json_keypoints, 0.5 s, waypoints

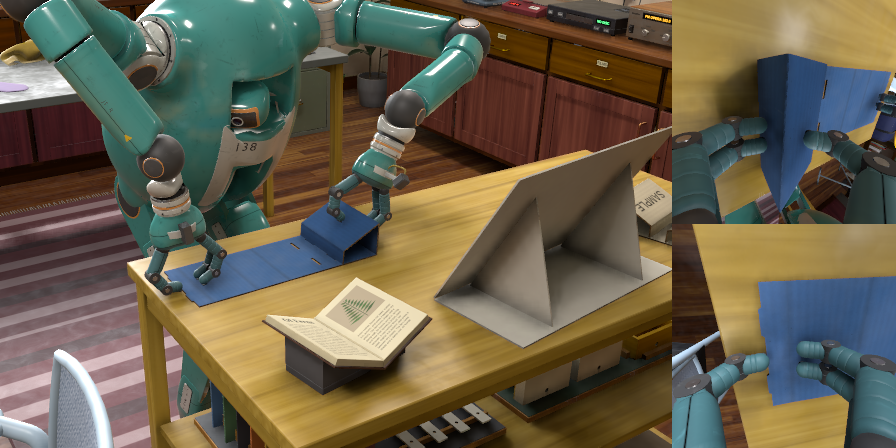R 347 -360 3, 3 15 -99, 25 96 15, 26, tips 0 -23 130, 12 20 131, -12 20 130. L 424 -55 34, -12 -50 -86, -22 -83 51, 35, tips 0 28 127, 12 -24 130, -12 -24 130. Base. Camera 1357 -1132 687, -61 68 -41, 74 67 1
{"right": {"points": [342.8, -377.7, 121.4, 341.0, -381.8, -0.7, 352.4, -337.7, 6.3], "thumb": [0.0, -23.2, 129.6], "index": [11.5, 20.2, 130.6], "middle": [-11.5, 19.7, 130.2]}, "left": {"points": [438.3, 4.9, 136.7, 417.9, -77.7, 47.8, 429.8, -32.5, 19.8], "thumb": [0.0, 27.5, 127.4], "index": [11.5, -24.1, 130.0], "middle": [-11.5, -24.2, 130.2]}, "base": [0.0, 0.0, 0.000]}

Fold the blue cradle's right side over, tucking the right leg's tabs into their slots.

{"right": {"points": [343.9, -374.7, 134.1, 343.9, -370.9, 13.1, 351.9, -340.0, 18.4], "thumb": [0.0, -18.5, 130.8], "index": [11.5, 20.2, 130.1], "middle": [-11.5, 19.3, 130.1]}, "left": {"points": [438.6, 3.8, 129.5, 419.5, -71.6, 35.9, 428.1, -38.6, 16.0], "thumb": [0.0, 23.5, 128.0], "index": [11.5, -21.6, 129.4], "middle": [-11.5, -21.7, 129.7]}, "base": [0.0, -0.1, 0.000]}
